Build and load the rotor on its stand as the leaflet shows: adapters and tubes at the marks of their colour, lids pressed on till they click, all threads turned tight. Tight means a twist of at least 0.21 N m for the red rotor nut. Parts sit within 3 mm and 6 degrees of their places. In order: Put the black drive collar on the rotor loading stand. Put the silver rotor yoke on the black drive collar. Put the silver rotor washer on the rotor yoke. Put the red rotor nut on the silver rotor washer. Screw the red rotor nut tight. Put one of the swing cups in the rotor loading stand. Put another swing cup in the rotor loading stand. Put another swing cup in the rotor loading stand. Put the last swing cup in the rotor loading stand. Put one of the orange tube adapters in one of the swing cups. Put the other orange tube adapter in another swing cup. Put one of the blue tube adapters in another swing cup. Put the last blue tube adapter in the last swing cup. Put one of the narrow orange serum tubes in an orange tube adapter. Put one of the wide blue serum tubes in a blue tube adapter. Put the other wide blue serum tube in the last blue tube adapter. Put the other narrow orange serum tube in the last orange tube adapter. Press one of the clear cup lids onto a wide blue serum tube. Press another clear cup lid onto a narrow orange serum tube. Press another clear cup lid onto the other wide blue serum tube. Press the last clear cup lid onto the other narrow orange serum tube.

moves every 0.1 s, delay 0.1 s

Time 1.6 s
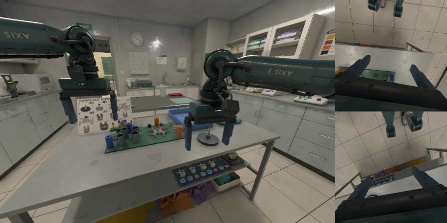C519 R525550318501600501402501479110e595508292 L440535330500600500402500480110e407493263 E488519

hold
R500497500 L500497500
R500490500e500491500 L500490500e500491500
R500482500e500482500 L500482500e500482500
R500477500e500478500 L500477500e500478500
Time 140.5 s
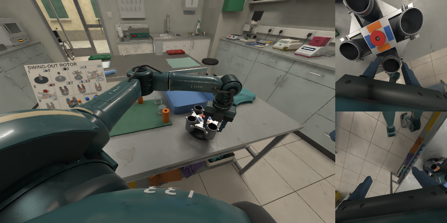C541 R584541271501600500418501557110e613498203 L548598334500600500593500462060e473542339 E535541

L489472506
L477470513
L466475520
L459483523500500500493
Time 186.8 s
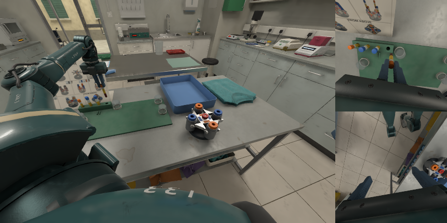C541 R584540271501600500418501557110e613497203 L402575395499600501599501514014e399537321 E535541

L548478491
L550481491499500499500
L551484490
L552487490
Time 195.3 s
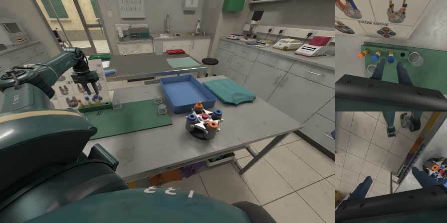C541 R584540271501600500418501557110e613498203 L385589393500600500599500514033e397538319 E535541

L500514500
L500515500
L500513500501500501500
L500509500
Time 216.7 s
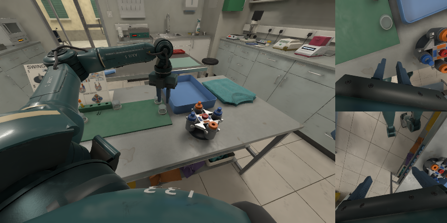C541 R584540271501600500418501557110e613498203 L489575356499600495594499467029e420528334 E535541

L448498512498518502500
L448499513498519502500
L448499514499519501500
L448499513499519501500
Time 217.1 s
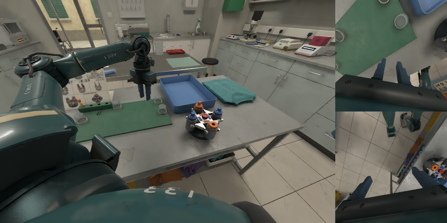C541 R584540271501600500418501557110e613497203 L466574361496600494582500442029e407532327 E535541

L448500513499519502500
L448501513499518502500
L449501513499518502500
L448501513499519502500
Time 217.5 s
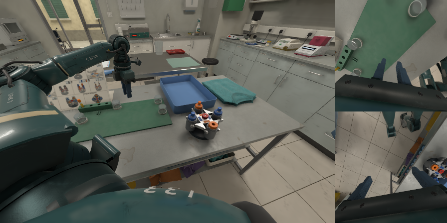C541 R584540271501600500418501557110e613497203 L444574367493600494563500422029e397535318 E535541

L449501513499519502500
L449502513499519502500
L448503513500519502500
L448503513500519502500
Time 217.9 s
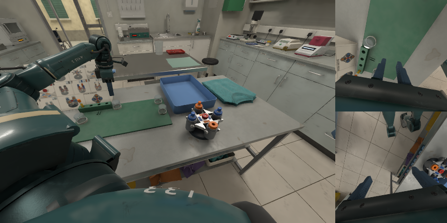C541 R584540271501600500418501557110e613497203 L421575373489599495539500408029e391537312 E535541

L449503514500519502500
L449504514500519502500
L449505514500519502500
L448506514500519502500
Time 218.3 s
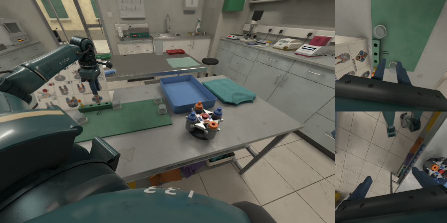C541 R584540271501600500418501557110e613497203 L399577378486599499512500401029e388539308 E535541

L450507514500518502500
L450509514500519502500
L451510514501519502500
L453514513501518502500
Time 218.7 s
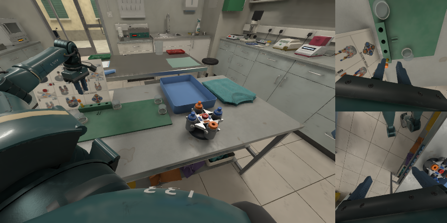C541 R584540271501600500418501557110e613497203 L377580384484599502484500401029e388538308 E535541

L459519512501517502500
L474522509501512501500
L489521505501507501500
L497513502
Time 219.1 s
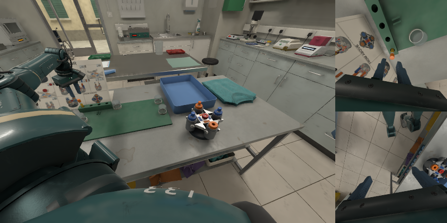C541 R584540271501600500418501557110e613497203 L362588388484598507465501406029e391538311 E535541

hold
hold
L501500501
L501501501
L500508499501500499500
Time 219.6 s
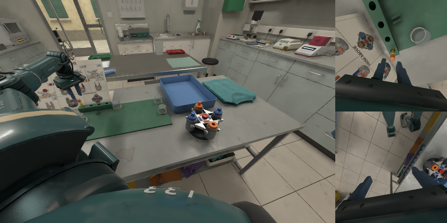C541 R584540271501600500418501557110e613497203 L362591388483598507463501407029e391538311 E535541

L499514498
L499517498
L501515500
L500510500
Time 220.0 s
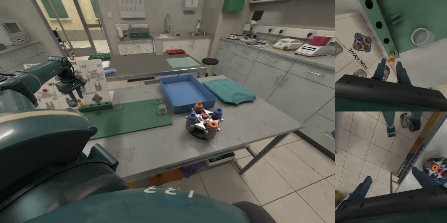C541 R584540271501600500418501557110e613497203 L362596388484598508463502407029e390539310 E535541

L500505500
hold
hold
L500500500500500500471
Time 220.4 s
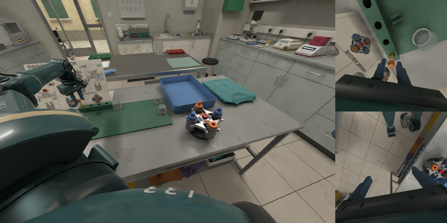C541 R584540271501600500418501557110e613497203 L362599388484598508463502407029e390539311 E535541

hold
hold
hold
hold
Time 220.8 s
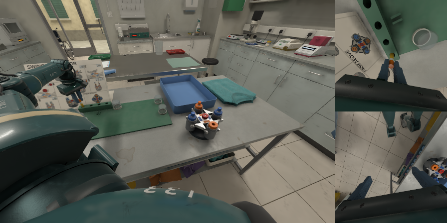C541 R584540271501600500418501557110e613497203 L362599388484598508463502407014e390539311 E535541

hold
L500490500
L500479499
L502466499
L505457500
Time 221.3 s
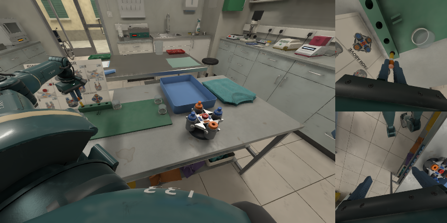C541 R584540271501600500418501557110e613497203 L362594387484598508463502407014e390539310 E535541

L515456501
L528461502
L539468504
L546475504
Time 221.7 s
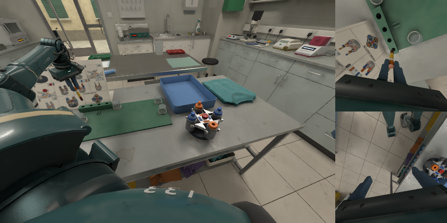C541 R584540271501600500418501557110e613497203 L368576388484598509463502407014e390537310 E535541

L549481504500500500500
L550484503
L551487502
L552488501
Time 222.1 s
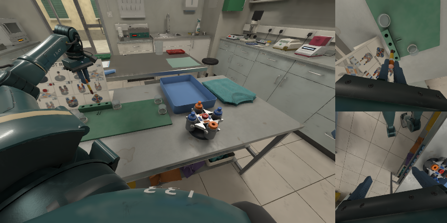C541 R584540271501600500418501557110e613497203 L386568389484598509463502407014e392537313 E535541

L553489500
L552490499
L552492498
L552493497e515494513
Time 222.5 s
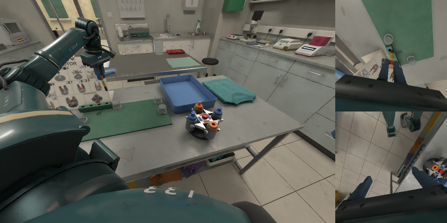C541 R584540271501600500418501557110e613497203 L408563389484598509463502407014e397536318 E535541

L552493495e517492515
L552493494500500500500e517493513
L553495492
L552495491
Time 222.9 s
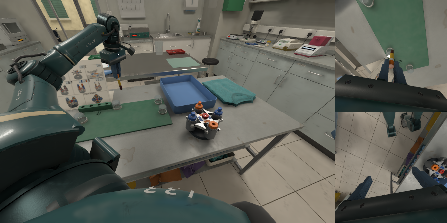C541 R584540271501600500418501557110e613497203 L434559387483598509463502407014e404533325 E535541

L551496489
L551496488e524492514
L551497486e523490512
L550497485e524488511
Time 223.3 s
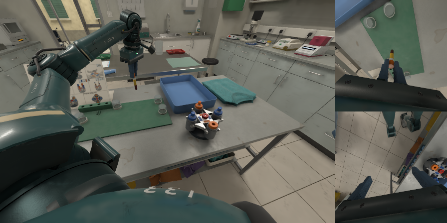C541 R584540271501600500418501557110e612497203 L453557383483598508463502407014e413530331 E535541

L550498483e525483509
L550498482e526479507
L550498480e527476505
L548499479e529474503
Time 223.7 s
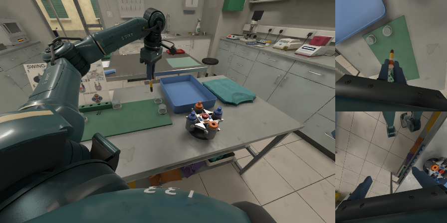C541 R584540271501600500418501557110e613497203 L475556377483598508463501407014e424523335 E535541

L547499478e531477502
L547499477e533485503
L547500475e535491504
L545502474e536494503
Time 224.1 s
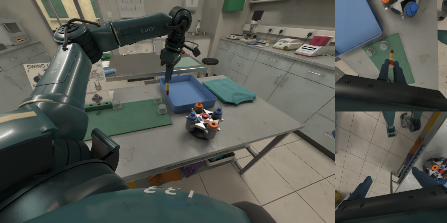C541 R584540271501600500418501557110e613497203 L499556366483598508463501407014e438514337 E535541

L545502472e536494501
L545503472e538495499
L544503471500501500500
L543504470
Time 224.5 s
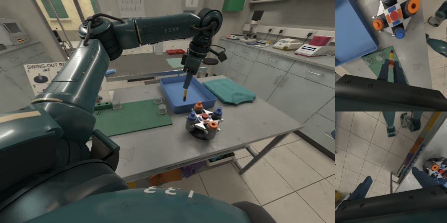C541 R584540271501600500418501557110e613497203 L518557354483598508463501407014e454512337 E535541

L543505469
L542507469
L540509469
L535512472
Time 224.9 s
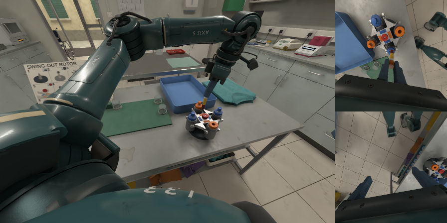C541 R584540271501600500418501557110e613497203 L534558343482598508463501407014e471511335 E535541

L523517482
L511519491
L503512498
L501504500
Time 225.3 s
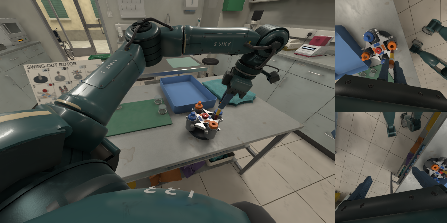C541 R584540271501600500418501557110e612497203 L547565333482598508463501407014e481514332 E535541

hold
hold
L500507502499500500500
L500515504
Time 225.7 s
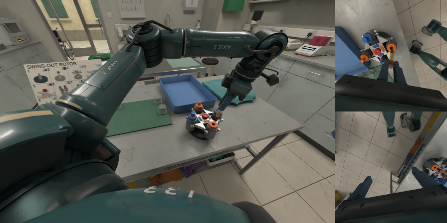C541 R584540271501600500418501557110e613497203 L548567333483598508463501407014e482514332 E535541

L500520504
L500521501e501506502
L500522500
L500522500
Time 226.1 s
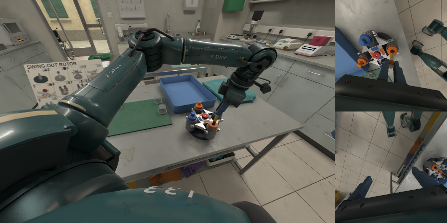C541 R584540271501600500418501557110e613497203 L548576334483598507463500407014e482518333 E535541

L500522500
L500522500
L500520500
L500517500
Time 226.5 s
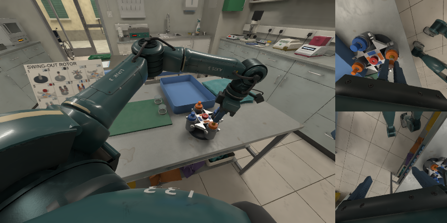C541 R584540271501600500418501557110e613497203 L548585334483598507463500407014e482522334 E535541

L500510500
hold
L500500500
hold
L500500500500500500511
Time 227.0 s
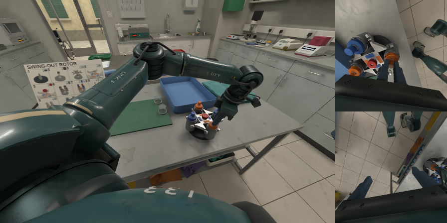C541 R584540271501600500418501557110e613497203 L548589334483598507463500407014e482524335 E535541

hold
hold
hold
hold
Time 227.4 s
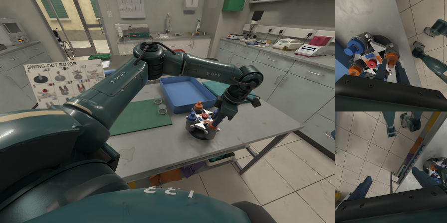C541 R584540271501600500418501557110e613497203 L548589334483598507463500407025e482524335 E535541

hold
L500490500
L498480501
L490473509500500499500
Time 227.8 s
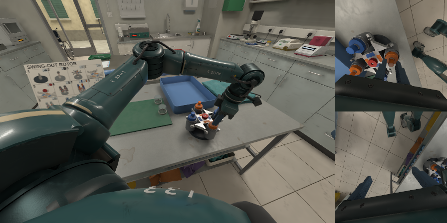C541 R584540271501600500418501557110e613497203 L547587334483598507463500407025e482524334 E535541

L479473518499500498500
L469479526499500497500
L463487531499500497540
L461494533499500498540
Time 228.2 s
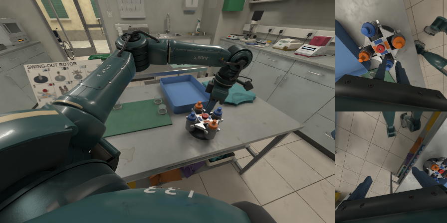C541 R584540271501600500418501557110e613497203 L537576342486599506463501407025e472519337 E535541

L460498534499500498539
L461501532499500498500
L460503533499500497500e461502501
L460506533499500497500e464505500
